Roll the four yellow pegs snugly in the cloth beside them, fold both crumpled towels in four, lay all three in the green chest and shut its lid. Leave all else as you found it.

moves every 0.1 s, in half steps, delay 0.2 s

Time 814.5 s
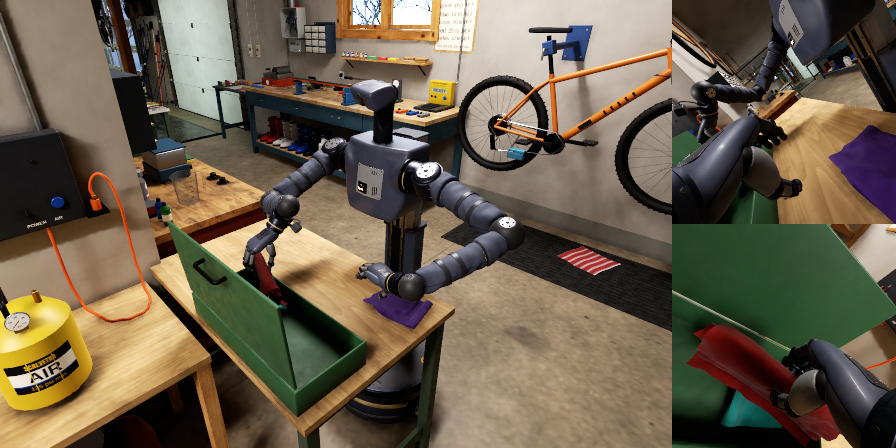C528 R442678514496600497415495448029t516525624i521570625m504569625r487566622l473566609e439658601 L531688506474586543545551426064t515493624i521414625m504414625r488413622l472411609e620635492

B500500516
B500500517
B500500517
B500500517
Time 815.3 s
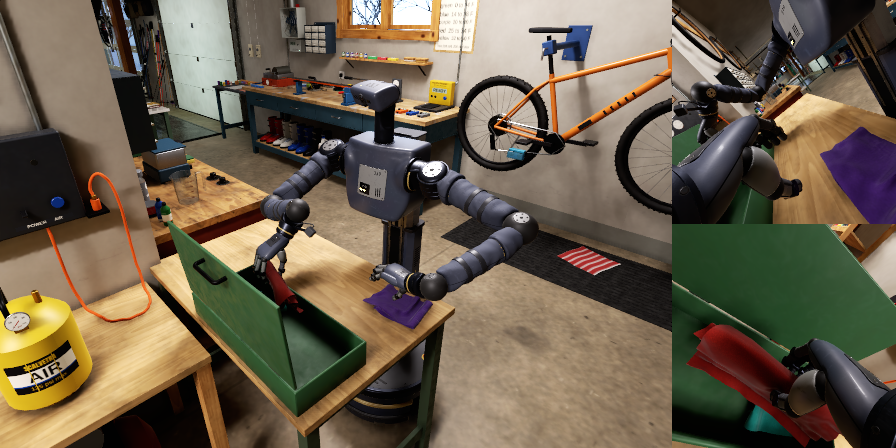C528 R452678505496600497420495441029t516525624i521570625m504569625r487566622l473566609e441658590 L541688505470586541551551431064t515493624i521414625m504414625r488413622l472411609e632635499

B500500508
B500500506
hold
B500500502
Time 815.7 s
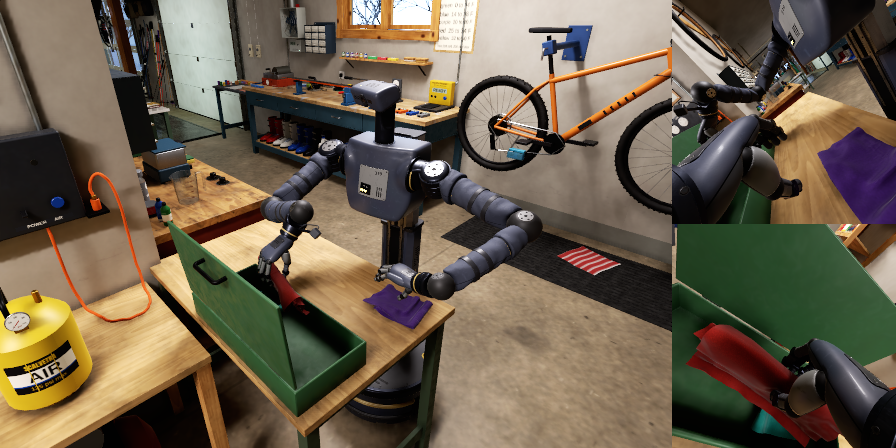C528 R455678502496600497421495438029t516525624i521570625m504569625r487566622l473566609e441658587 L545688505469586540553551432064t515493624i521414625m504414625r488413622l472411609e635635502

B500500502
B500500504
B500500507
B500500510
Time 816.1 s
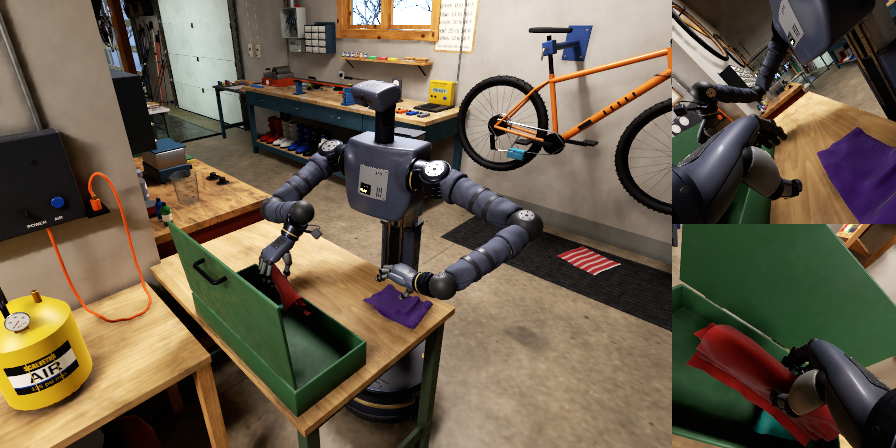C528 R456678501496600497422495438029t516525624i521570625m504569625r487566622l473566609e441658586 L545688505468586540554551433064t515493624i521414625m504414625r488413622l472411609e636635502

B500500512
B500500513
B500500514
B500500516
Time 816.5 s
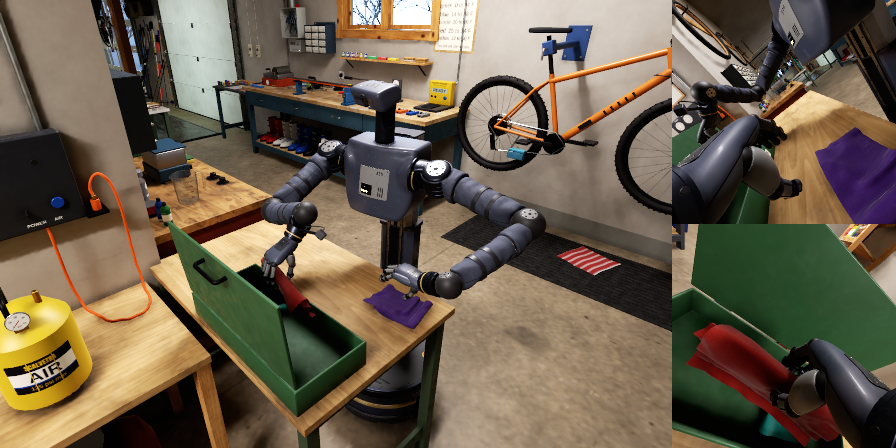C528 R460678498496600496424495435029t516525624i521570625m504569625r487566622l473566609e443658583 L549688504467586538556551434064t515493624i521414625m504414625r488413622l472411609e640635505

B500500517
B500500517
B500500517
B500500516
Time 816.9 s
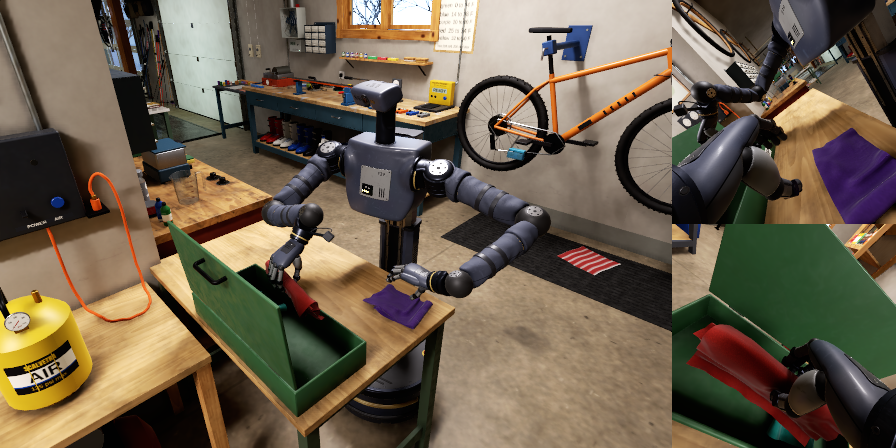C528 R465678494496600496427495432029t516525624i521570625m504569625r487566622l473566609e444658577 L554688504465586537559551437064t515493624i521414625m504414625r488413622l472411609e645635510

B500500515
B500500514
B500500513
B500500510
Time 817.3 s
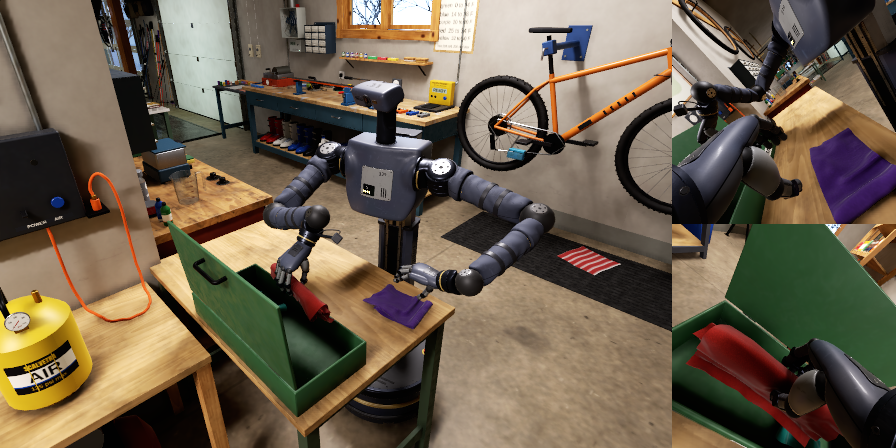C528 R472678489496600496431495428029t516525624i521570625m504569625r487567622l473566609e446658572 L560688505463586535562551440064t515493624i521414625m504414625r488413622l472411609e650635514

B500500508
B500500505
B500500503
B500500502
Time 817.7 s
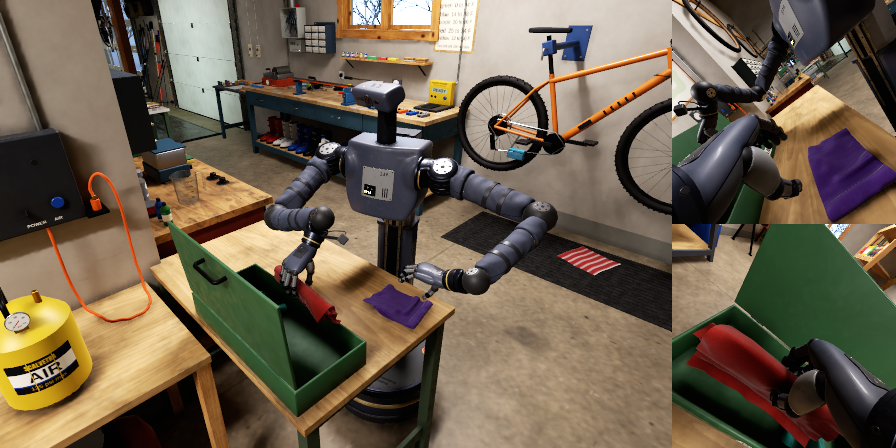C528 R475678488497600496432495427029t516525624i521570625m504569625r487567622l473566609e447658570 L563688505463586534563551442064t515493624i521414625m504414625r488413622l472411609e652635516

B500500505
B500500509
B500500510
B500500507
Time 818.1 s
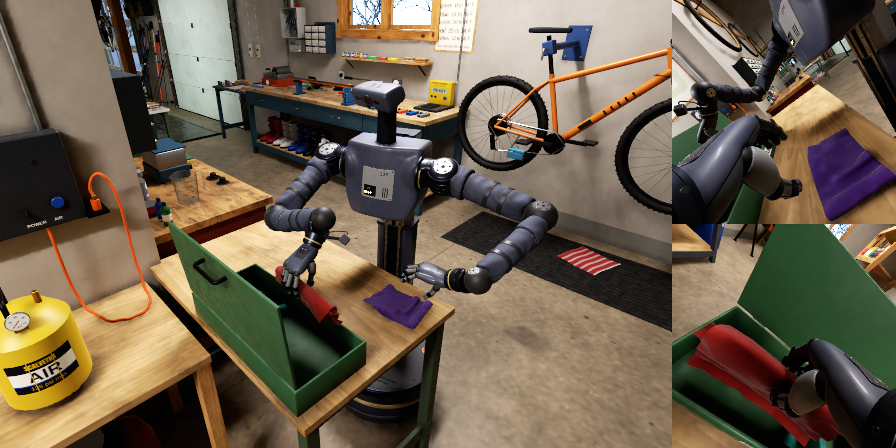C528 R477678486497600496434495425029t516525624i521570625m504569625r487567622l473566609e448658568 L565688505462586533565551443064t515493624i521414625m504414625r488413622l472411609e654635518

hold
hold
hold
hold
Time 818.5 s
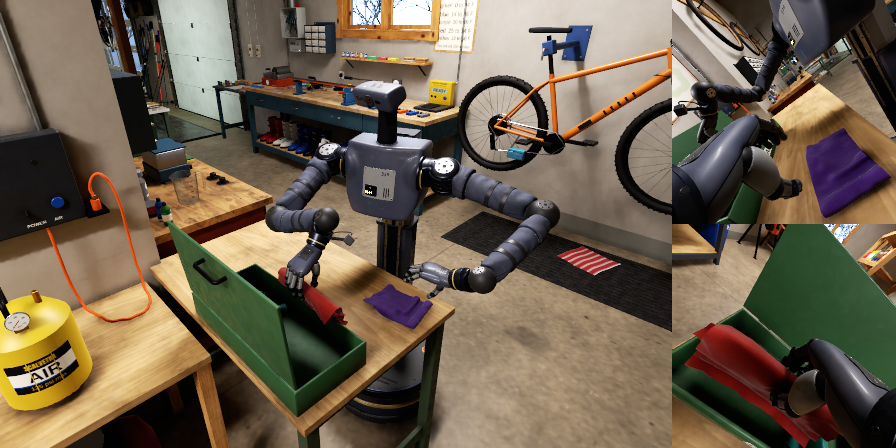C528 R478678486497600496434495425029t516525624i521570625m504569625r487567622l473566609e449658567 L566688505462586533565551443064t515493624i521414625m504414625r488413622l472411609e655635519

hold
hold
hold
hold
hold
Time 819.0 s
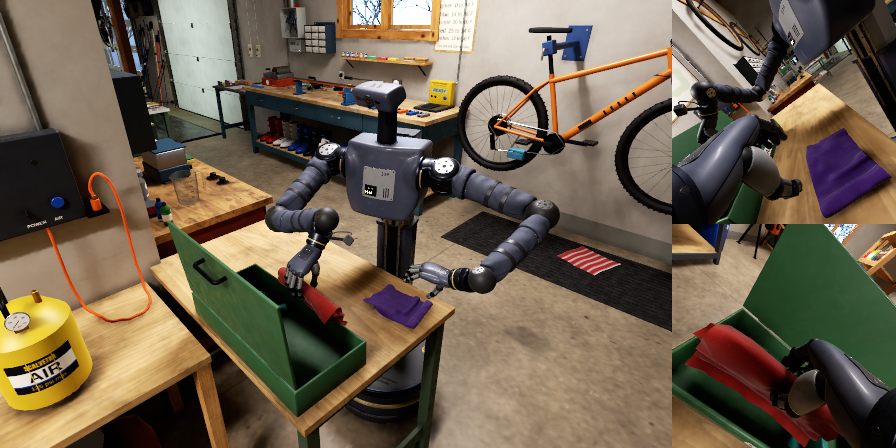C528 R478678486497600496434495425029t516525624i521570625m504569625r487567622l473566609e449658567 L566688505462586533565551443064t515493624i521414625m504414625r488413622l472411609e655635519

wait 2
R498500498
R495502494
R491504489498500502500
R488506483496500502500
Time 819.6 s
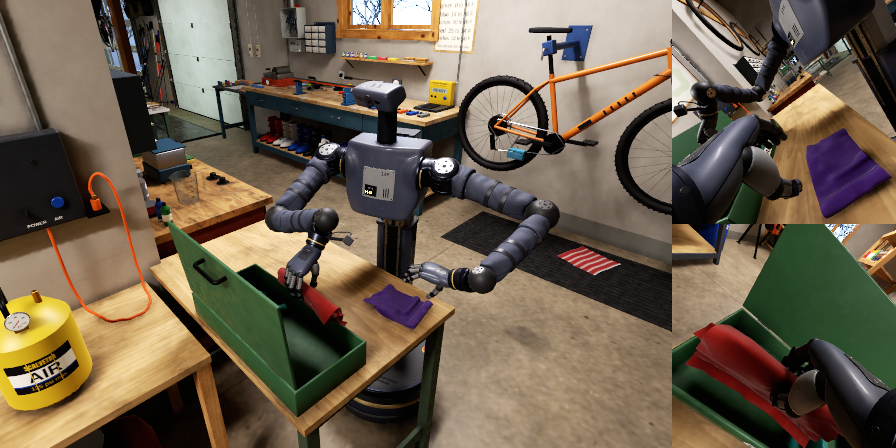C528 R477678485497600496434494425029t516525624i521570625m504569625r487567622l473566609e449658567 L565688505462586533565551443064t515493624i521414625m504414625r488413622l472411609e655635519

R486508479496500502500
R486510479496498502500
R484510480496498502500
R484512480496500502500
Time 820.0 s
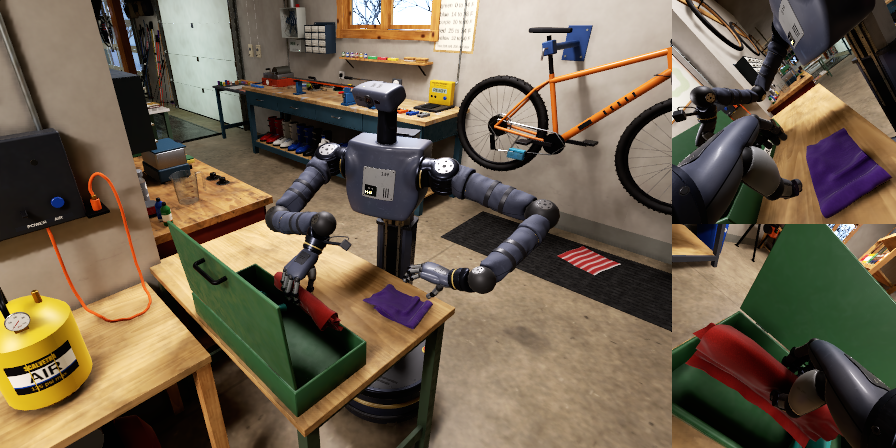C528 R474680480495600493435491424029t516525624i521570625m504569625r487567622l473566609e449658567 L565688505462586533565551443064t515493624i521414625m504414625r488413622l472411609e655635519

R484512480496500504500
R486512479496498504500
R484512482496498502500
R484514484496500502500
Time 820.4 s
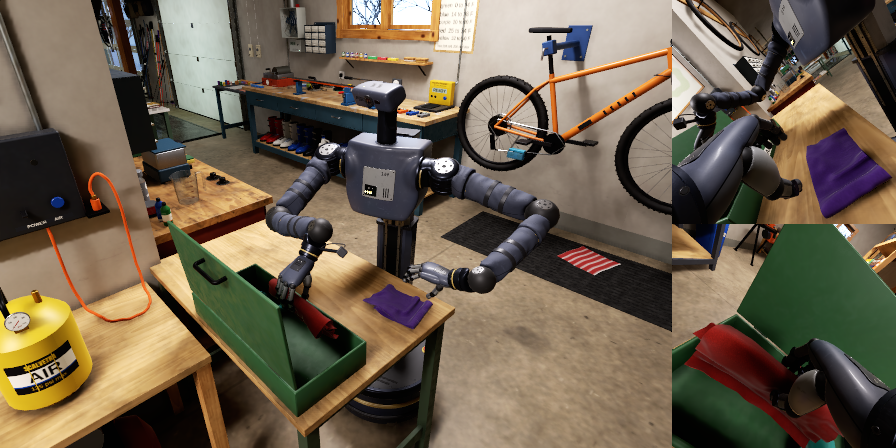C528 R471683476492599491436488424029t516525624i521570625m504569625r487567622l473566609e449658566 L566688505462586533565551443064t515493624i521414625m504414625r488413622l472411609e655635519

R484514484496500502500
R486514483496500502500
R486514483496500502500
R486516483496498502500
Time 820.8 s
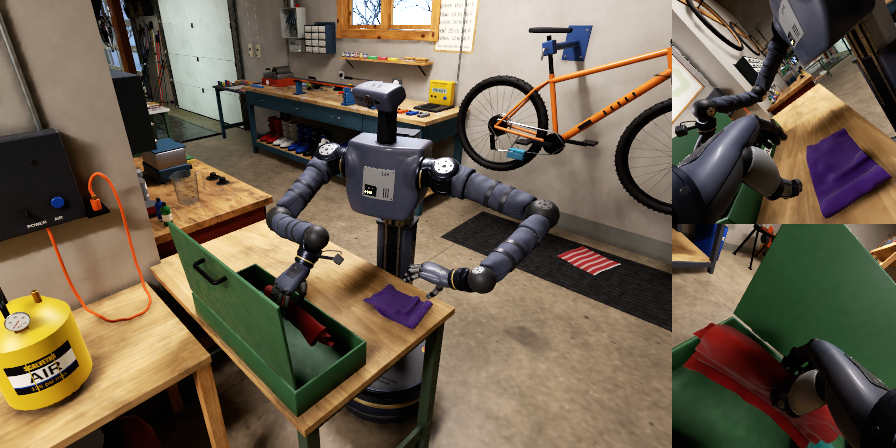C528 R468686472490599489436485424029t516525624i521570625m504569625r487567622l473566609e450659566 L565688505462586533565551443064t515493624i521414625m504414625r488413622l472411609e655635519

R486516485496498504500
R485516488496500504500
R485516488496500502500
R484518486496500502500
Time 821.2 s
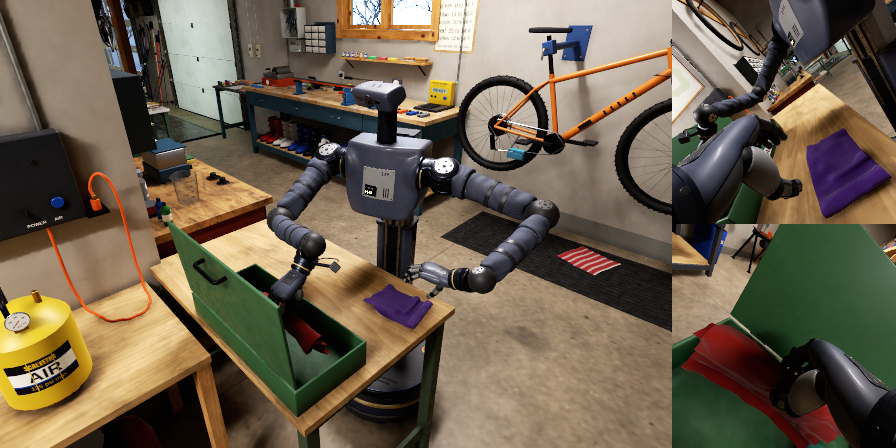C528 R464689469488598486437482424029t516525624i521570625m504569625r487567622l473566609e450660567 L565688505462586533565551443064t515493624i521414625m504414625r488413622l472411609e655635519

R484518486496500502500
R484518486
R484520486496500502500e502498498
R484522486
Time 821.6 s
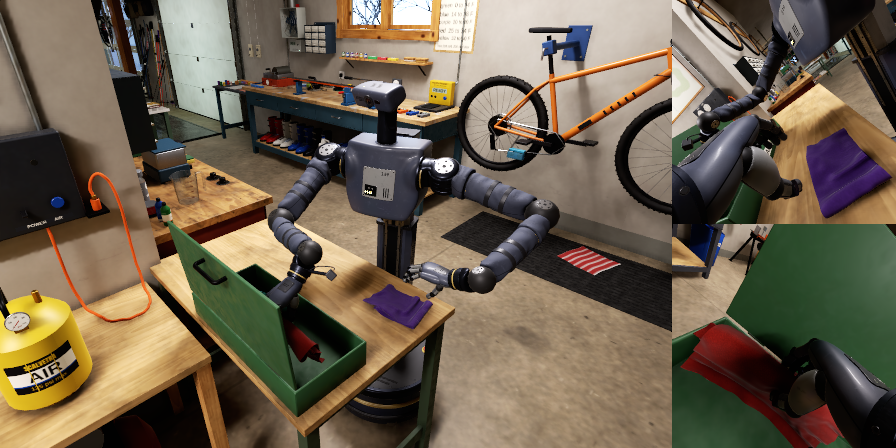C528 R460694465486598484438479425030t516525624i521570625m504569625r487567622l473566609e451661567 L565688505462586533565551443064t515493624i521414625m504414625r488413622l472411609e655635519

R487522487
R489522491498500500500
R493524495496500502500
R496526498
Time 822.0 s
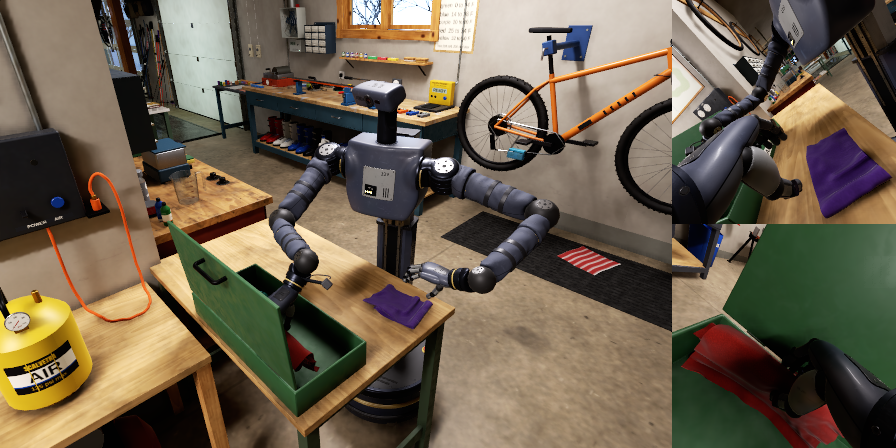C528 R458699463486597483438477425030t516525624i521570625m504569625r487567622l473566609e452661566 L565688505462586533565551443064t515493624i521414625m504414625r488413622l472411609e655635519

R500528500
R500528502
R504524504
R507518507
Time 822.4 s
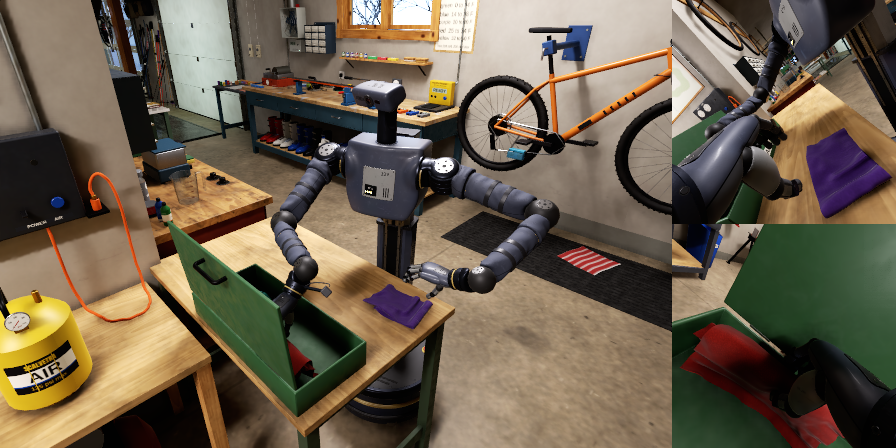C528 R457705462485597481438476425030t516525624i521570625m504569625r487567622l473566609e453664567 L565688505462586533565551443064t515493624i521414625m504414625r488413622l472411609e655635519

R511510511
R516504514502500498500
R520504520
R523504522
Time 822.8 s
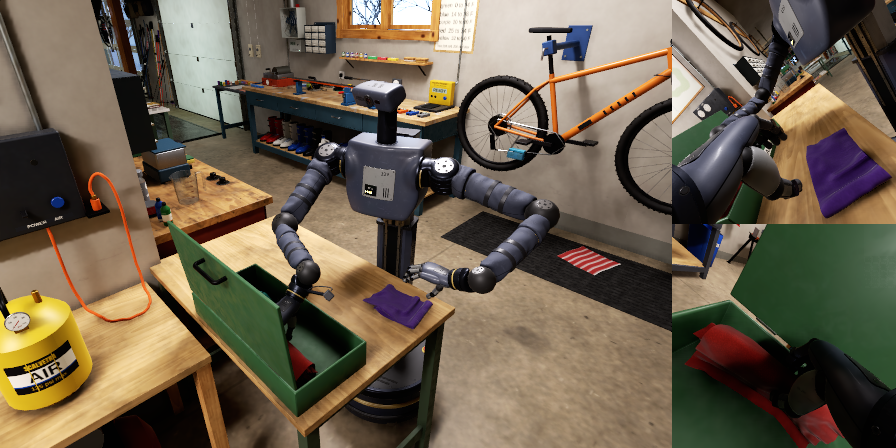C528 R460708465486597482438477425030t516525624i521570625m504569625r487567622l473566609e454666568 L565688505462586533565551443064t515493624i521414625m504414625r488413622l472411609e655635519

R523504524502500500500e493506509
R525504523504500498500
R523504522504500498500
R522506520504500498500
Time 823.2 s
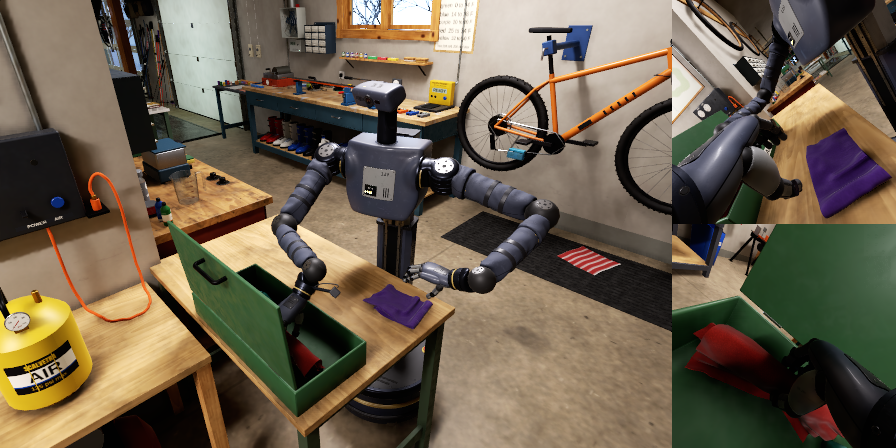C528 R466709470487598484438479425030t516525624i521570625m504569625r487567622l473566609e453667570 L565688505462586533565551443064t515493624i521414625m504414625r488413622l472411609e655635519

R520508518506500495500
R518510516506500495500
R518510514506500495500
R516510514506500495500
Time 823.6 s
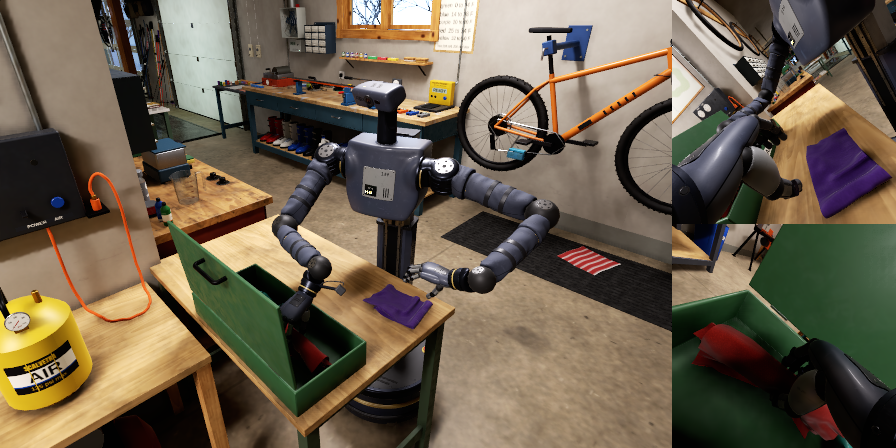C528 R469711473489598487437483424030t516525624i521570625m504569625r487567622l473566609e453669571 L565688505462586533565551443064t515493624i521414625m504414625r488413622l472411609e655635519

R511508511
R507504507
hold
hold
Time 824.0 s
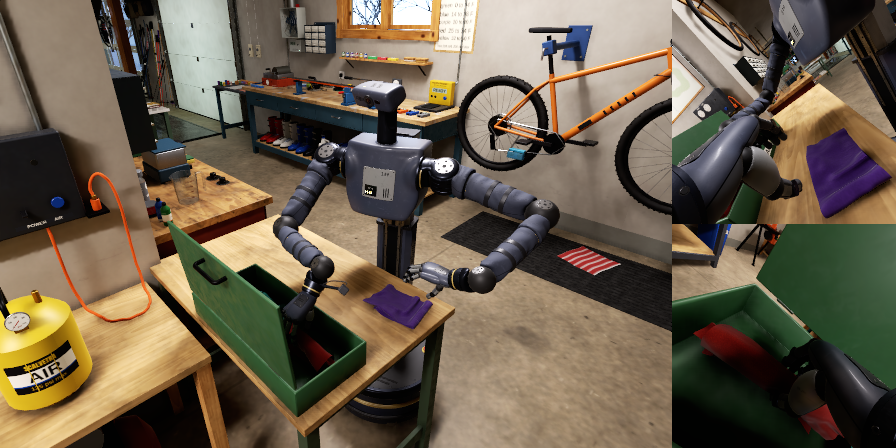C528 R472712476491599489437486424029t516525624i521570625m504569625r487567622l473566609e454671572 L565688505462586533565551443064t515493624i521414625m504414625r488413622l472411609e655635519

hold
R500500500
R500498500502500498500
R502496502
R505494506504500496500
R509492509507500493500
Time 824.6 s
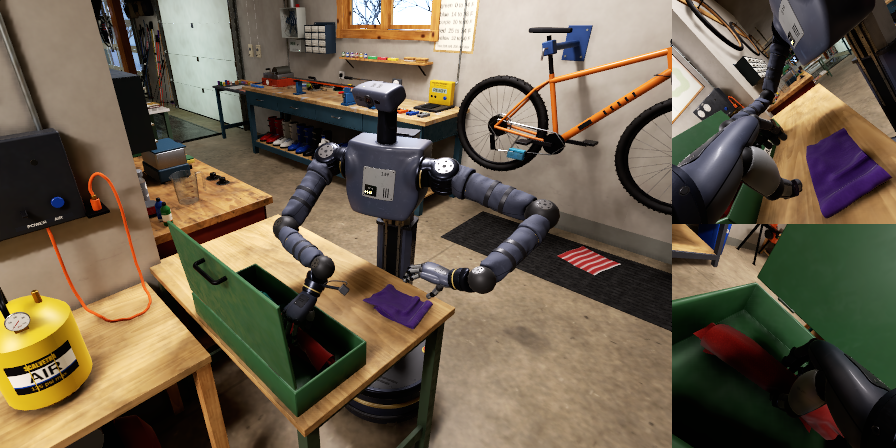C528 R472712476492599490437487424029t516525624i521570625m504569625r487566622l473566609e454671572 L565688505462586533565551443064t515493624i521414625m504414625r488413622l472411609e655635519

R511492511511498491500
R513496511511498491500
R513500511511500491500
R511502511509500493500
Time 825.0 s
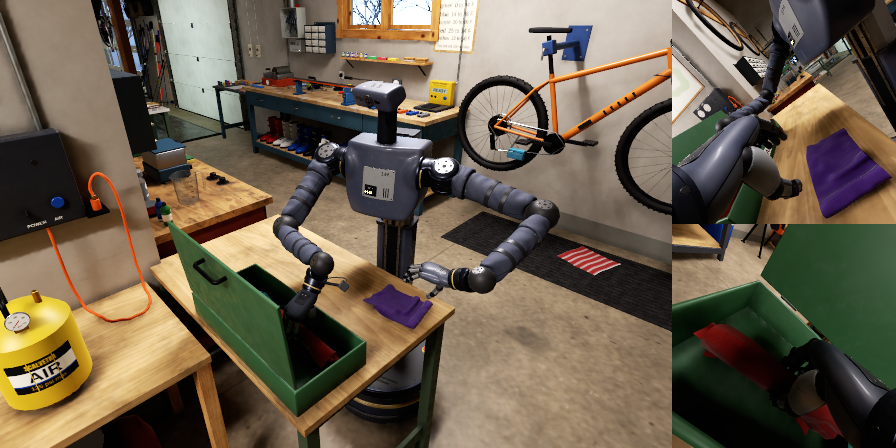C528 R475711478498600497437496423029t516525624i521570625m504569625r487566622l473566609e454670571 L565688505462586533565551443064t515493624i521414625m504414625r488413622l472411609e655635519

R509504509508500495500
R507504507506500495500
hold
R500500502
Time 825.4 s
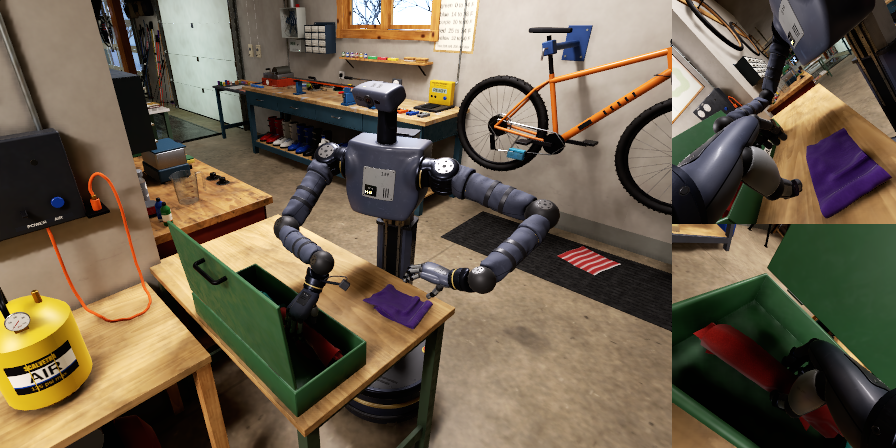C528 R477712480502600502437503423029t516525624i521570625m504569625r487566622l473566609e455670571 L566688505462586533565551443064t515493624i521414625m504414625r488413622l472411609e655635519

hold
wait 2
R500502502
R502504504
R504510504e500500500
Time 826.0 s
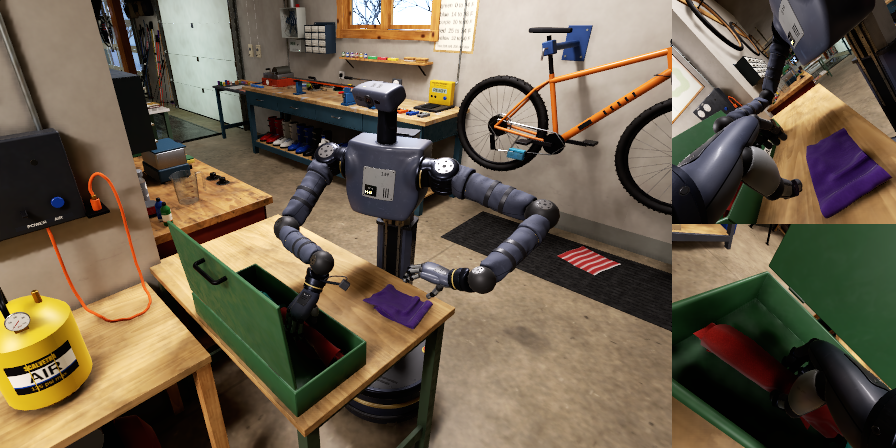C528 R477713481503600503437504423029t516525624i521570625m504569625r487566622l473566609e455670571 L565688505462586533565551443064t515493624i521414625m504414625r488413622l472411609e655635519

R504516504500502500500
R502520504
R502522504
R500520502500500502500
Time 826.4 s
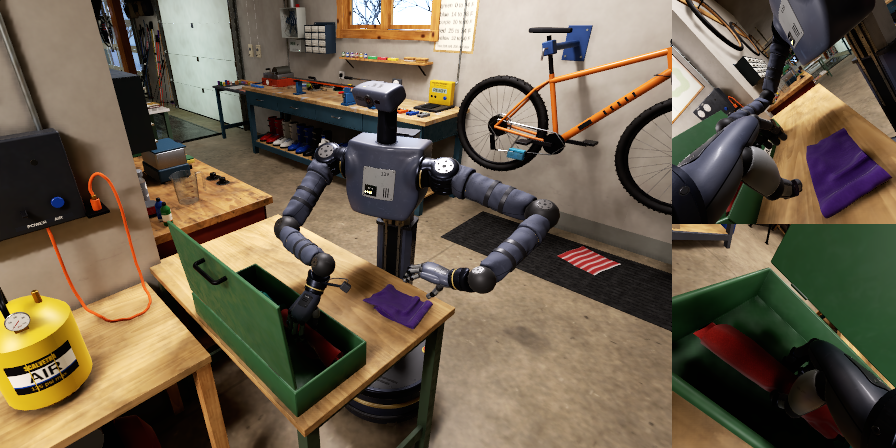C528 R478716481502600502436503423029t516525624i521570625m504569625r487566622l473566609e455671571 L566688505462586533565551443064t515493624i521414625m504414625r488413622l472411609e655635519

R500518502498500502500
R500514500
R500508500
hold
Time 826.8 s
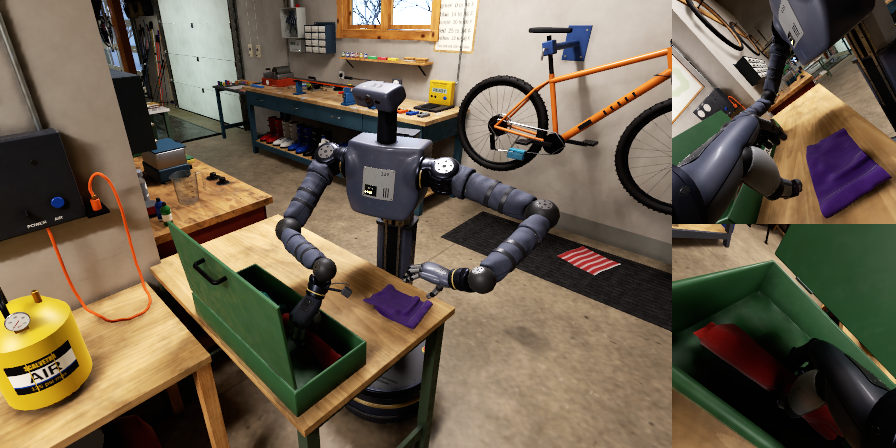C528 R478720481501600502436502423029t516525624i521570625m504569625r487566622l473566609e456673572 L566688505462586533565551443064t515493624i521414625m504414625r488413622l472411609e655635519

hold
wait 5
R500502500
R500504500498500502500
R500506500
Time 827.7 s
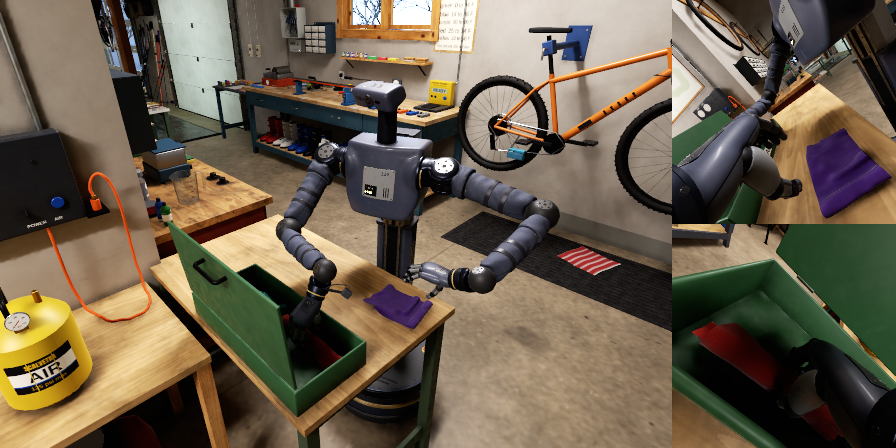C528 R478720481501600502436502423029t516525624i521570625m504569625r487566622l473566609e456673572 L565688505462586533565551443064t515493624i521414625m504414625r488413622l472411609e655635519

R498506500498498502500
R496506498498498502500
R493506495
R491506493
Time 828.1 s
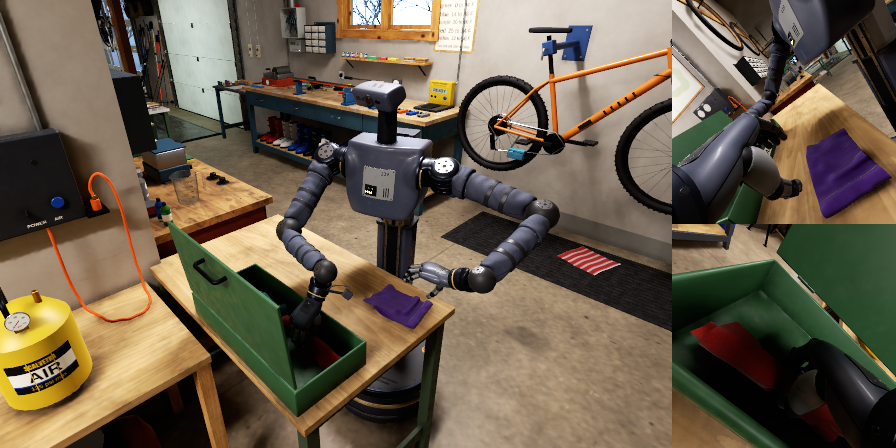C528 R478721481500600500437500423029t516525624i521570625m504569625r487566622l473566609e456673573 L566688505462586533565551443064t515493624i521414625m504414625r488413622l472411609e655635519

R489504491498500500500
R489502491
R489502493
R489504493
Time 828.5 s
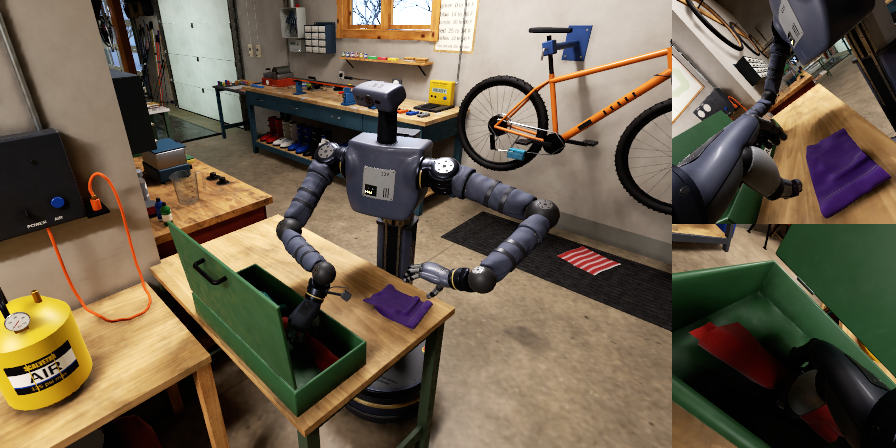C528 R476721479499600499437499423029t516525624i521570625m504569625r487566622l473566609e456673572 L566688505462586533565551443064t515493624i521414625m504414625r488413622l472411609e655635519

R489504493
R489504491
R491504491
R491502493500502502500
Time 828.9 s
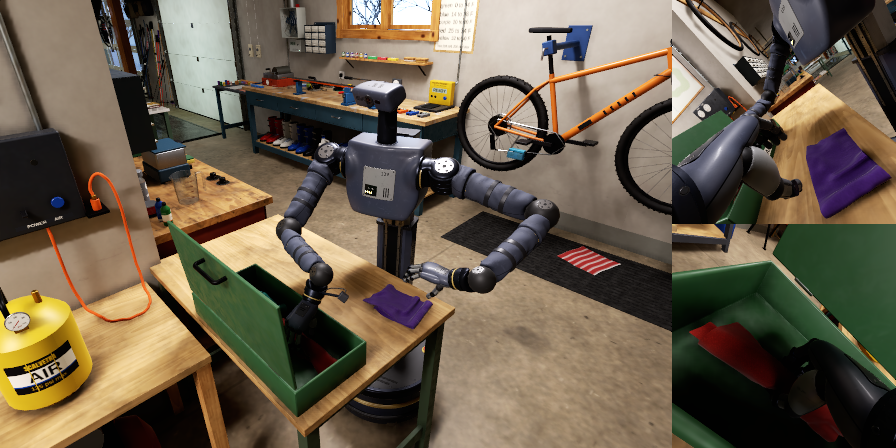C528 R474721478499600499437499423029t516525624i521570625m504569625r487566622l473566609e456672572 L566688505462586533565551443064t515493624i521414625m504414625r488413622l472411609e655635519

R489502493
R489504493498500500500
R491502491
R489502493
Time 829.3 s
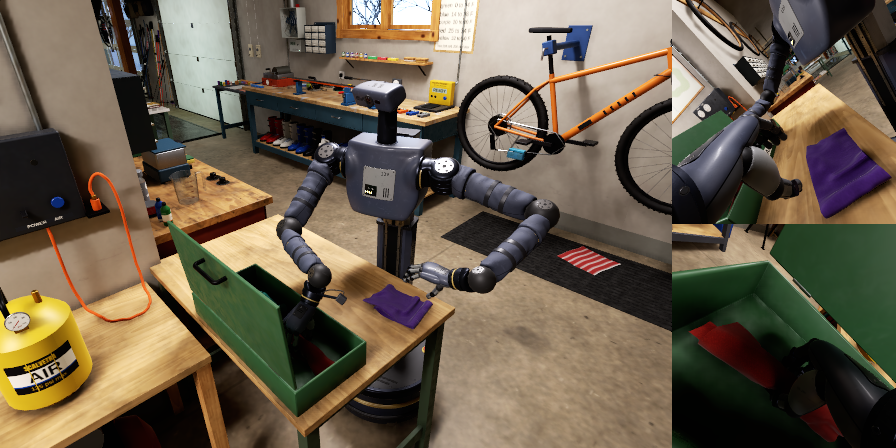C528 R473721476499600498436498423029t516525624i521570625m504569625r487566622l473566609e457672571 L566688505462586533565551443064t515493624i521414625m504414625r488413622l472411609e655635519

R491502491500500502500
R489504491
R491502493
R489502493
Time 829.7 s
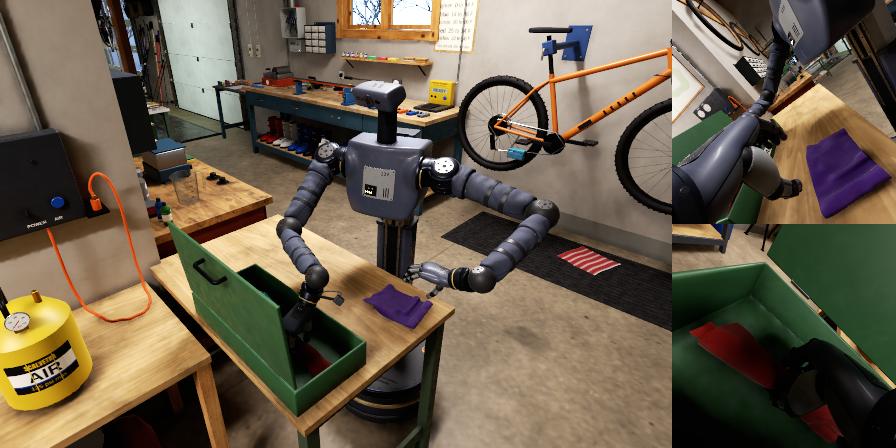C528 R470721474498600498437497423029t516525624i521570625m504569625r487566622l473566609e457671570 L566688505462586533565551443064t515493624i521414625m504414625r488413622l472411609e655635519

R489502491498500500500
R489502491
R491504493
R491504493e497492494
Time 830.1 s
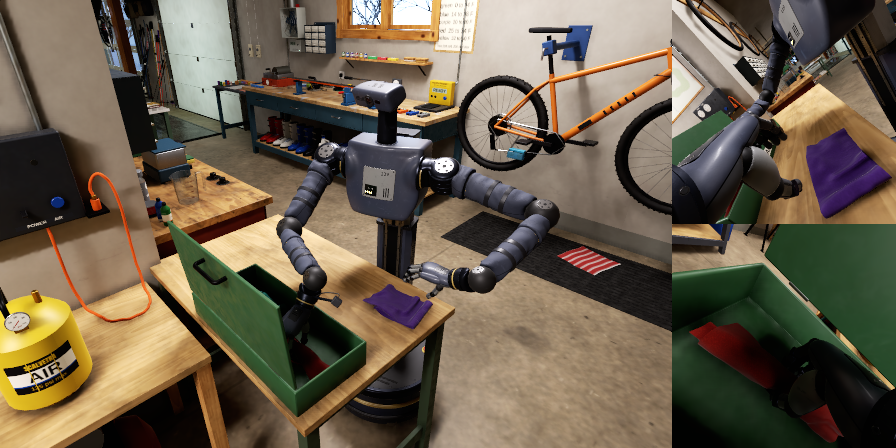C528 R469721472498600497437496423029t516525624i521570625m504569625r487566622l473566609e457670569 L566688505462586533565551443064t515493624i521414625m504414625r488413622l472411609e655635519

R491502493
R489502491
R489502491498500502500
R491502493
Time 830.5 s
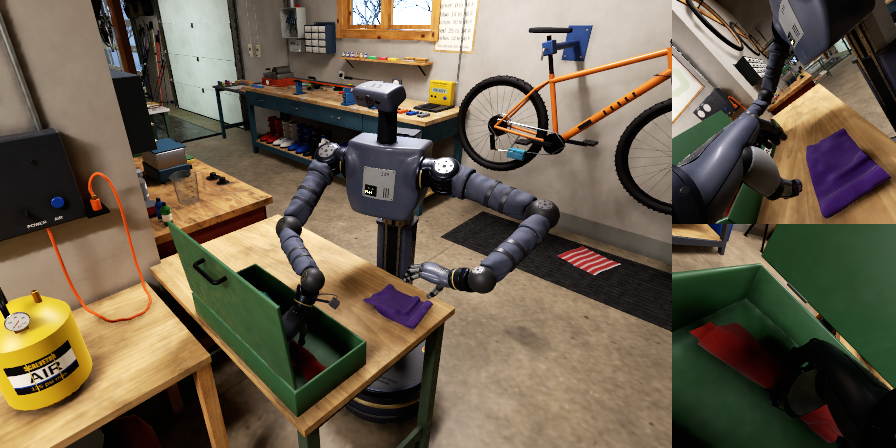C528 R467721471498600497437496423029t516525624i521570625m504569625r487566622l473566609e457669568 L566688505462586533565551443064t515493624i521414625m504414625r488413622l472411609e655635519

R491504493
R491502493
R491502493
R491502491
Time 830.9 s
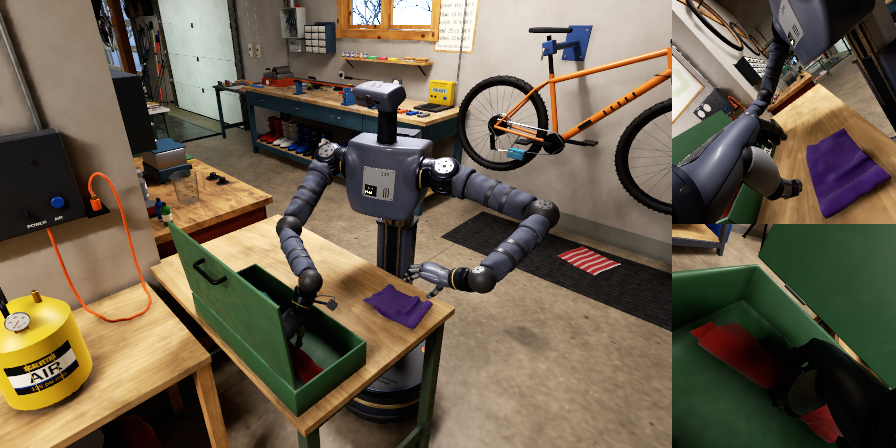C528 R465721469497600496437495423029t516525624i521570625m504569625r487566622l473566609e457668568 L566688505462586533565551443064t515493624i521414625m504414625r488413622l472411609e655635519

R491502491
R491502493498500500500
R491502493
R489502491
